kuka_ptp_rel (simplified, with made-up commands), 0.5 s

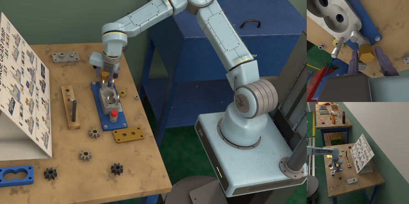R joints -105 -62 -112 101 -86 78 -68, 489 -297 63, -1 -1 -100, 88 -48 0, 38. Torso joints 525. Camera 821 788 1071, -32 -65 -69, -94 28 17

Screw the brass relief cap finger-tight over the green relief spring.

PTP_REL {A1 0.93, A2 -1.09, A3 0.62, A4 -1.80, A5 -1.28, A6 1.30, A7 -53.49}
